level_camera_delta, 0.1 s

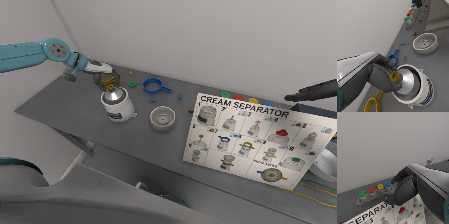R 342 256 250, -26 79 56, 90 0 43, 26, tips 15 19 124, 15 75 126, 7 44 74. L -257 411 447, -1 100 0, -80 -1 -60, 36, tips 15 -22 124, 24 -72 125, 7 -72 126. Base. Head 20 53. Camera 590, 0 80 60, 100 0 0

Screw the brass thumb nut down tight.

R500500500500500500499t501500500m500499500 L501500500500463500500t500500500i500500500m500500500
